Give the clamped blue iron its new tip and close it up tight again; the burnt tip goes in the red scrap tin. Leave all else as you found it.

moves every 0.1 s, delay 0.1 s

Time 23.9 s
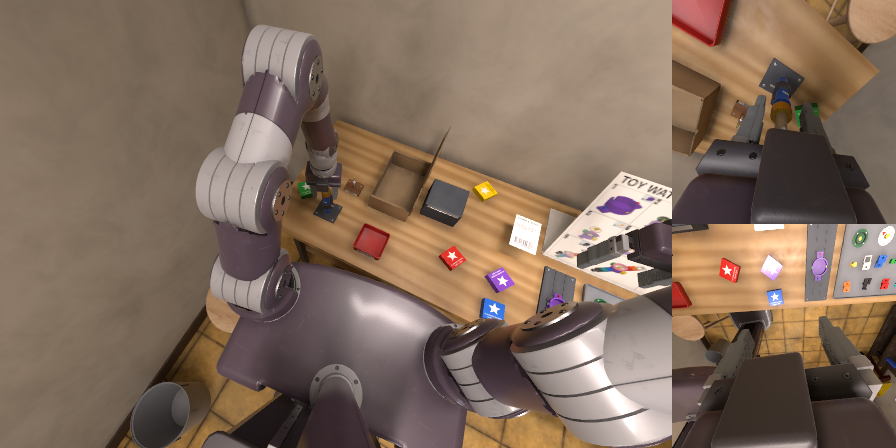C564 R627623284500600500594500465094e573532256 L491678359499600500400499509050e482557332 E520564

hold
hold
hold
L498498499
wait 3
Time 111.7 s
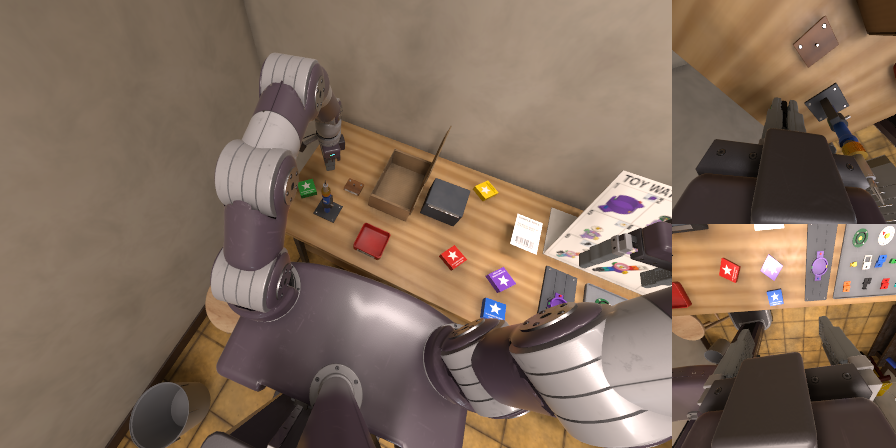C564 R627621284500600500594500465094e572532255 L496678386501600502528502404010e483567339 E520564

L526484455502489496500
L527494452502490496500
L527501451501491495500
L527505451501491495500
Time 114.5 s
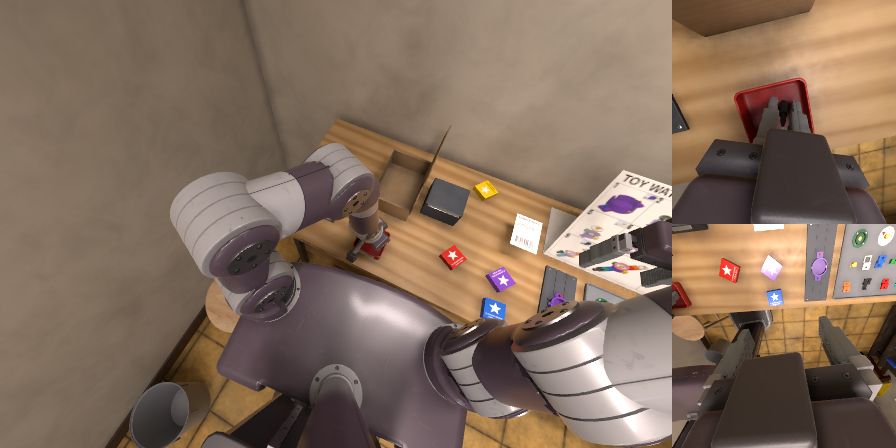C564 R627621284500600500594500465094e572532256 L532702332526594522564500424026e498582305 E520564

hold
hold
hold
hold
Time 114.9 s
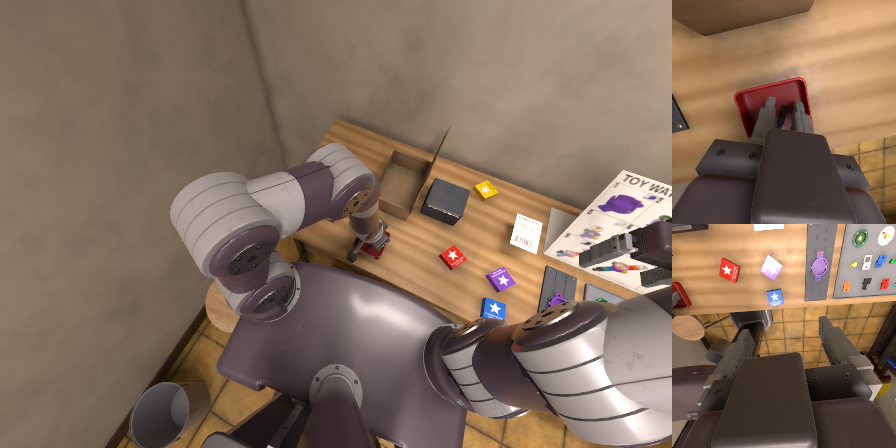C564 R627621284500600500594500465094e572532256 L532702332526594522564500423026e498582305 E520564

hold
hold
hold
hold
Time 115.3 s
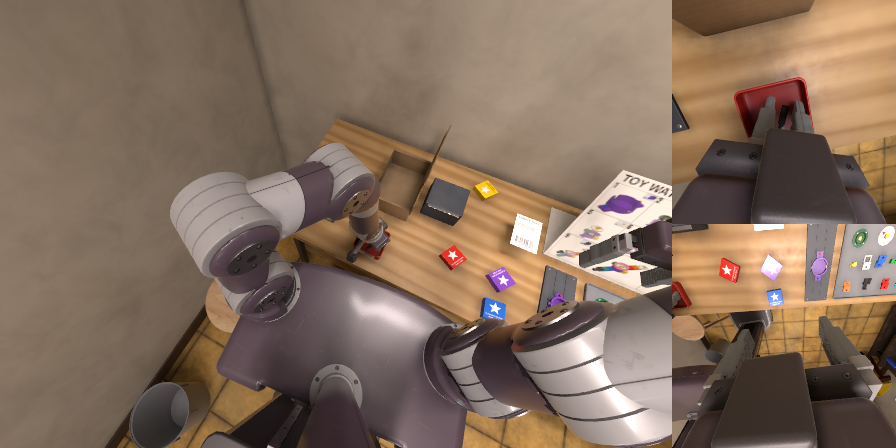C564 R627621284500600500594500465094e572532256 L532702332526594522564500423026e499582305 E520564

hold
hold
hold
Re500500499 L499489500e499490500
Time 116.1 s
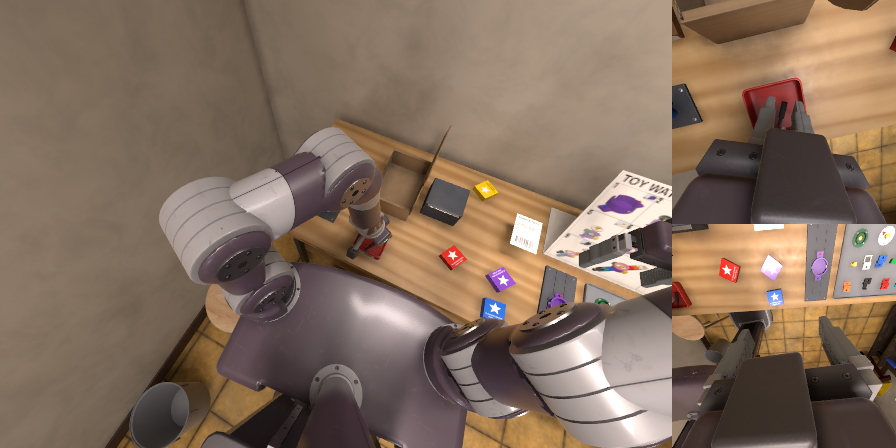C564 R627621284500600500594500465094e572533256 L532691332526594522564500423028e498574305 E520564

L497456499496500505500
L497464499495500506500
L498475499495500505500
L498482499496500505500
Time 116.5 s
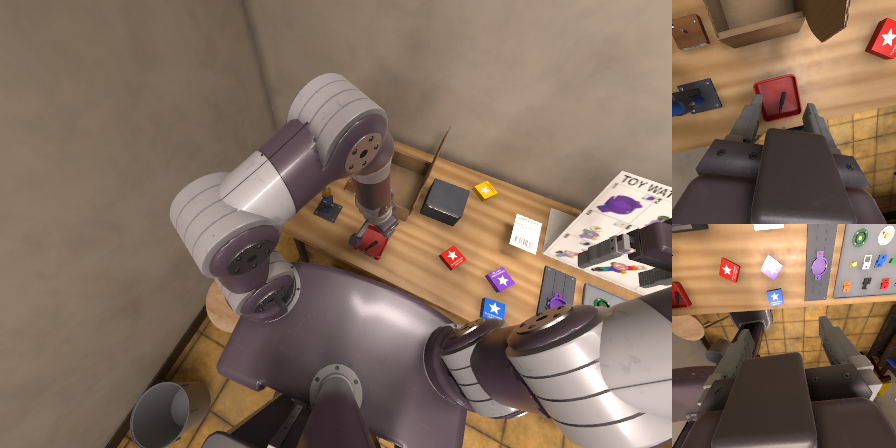C564 R627622284500600500594500465094e572533256 L531674332520597517564500423060e500554307 E520564

L498485498496500504500
L498486497495500504500
L497486498496500505500
L495485498497500505500
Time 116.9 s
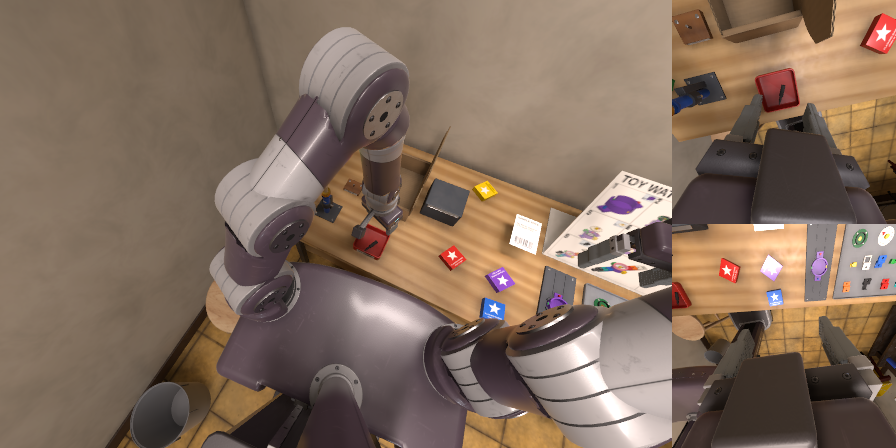C564 R627622284500600500594500465094e572533256 L531668331514598510564499423060e503546310 E520564

L495479498496500507500
L495471497493500509500
L497472498493500508500
L497480498495500506500
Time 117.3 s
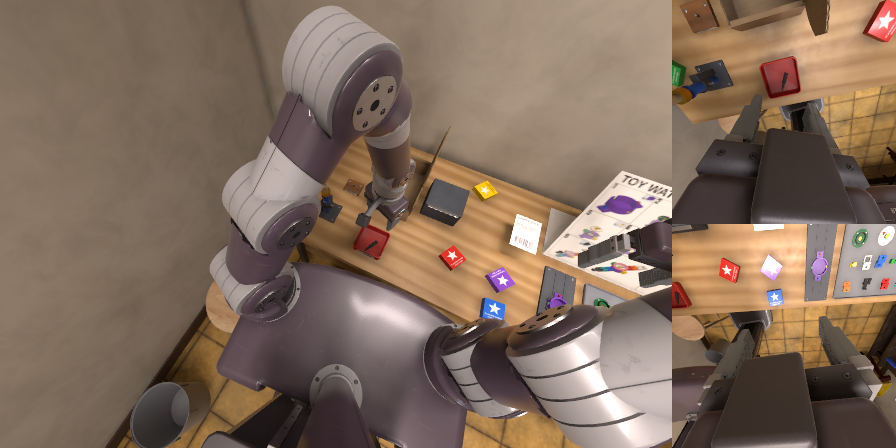C564 R627622284500600500594500465094e572533256 L529659331504600504564500423060e500542307 E520564

L498489499497500503500
hold
hold
hold
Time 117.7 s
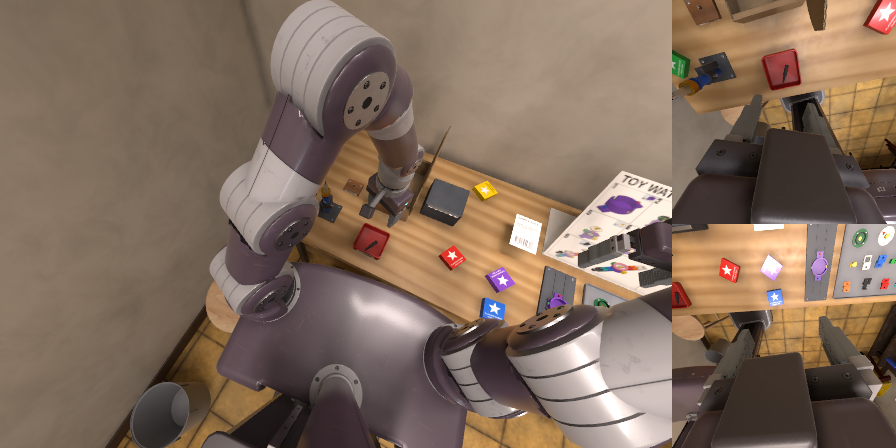C564 R627622284500600500594500465094e572533256 L529655330501600500564500423060e498540306 E520564

hold
L499499499
hold
hold
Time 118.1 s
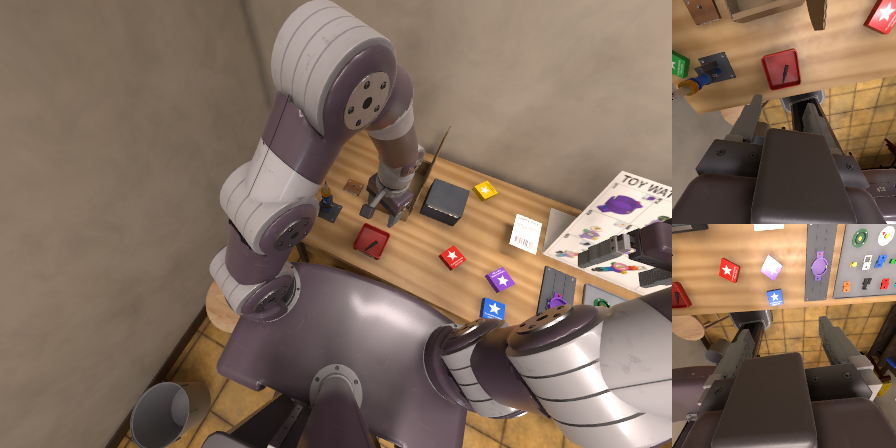C564 R627622284500600500594500465094e572533256 L529655330501600500564500423060e498540306 E520564

hold
hold
hold
hold
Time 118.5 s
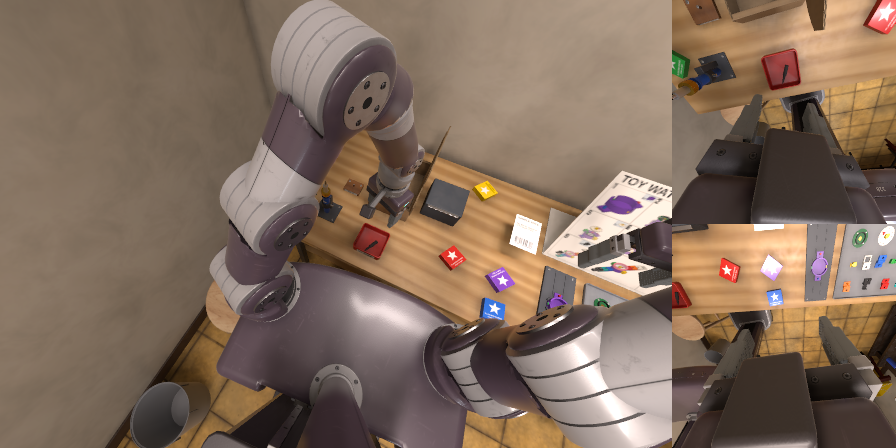C564 R627622284500600500594500465094e572533256 L529655330501600500564500423060e498540306 E520564

done
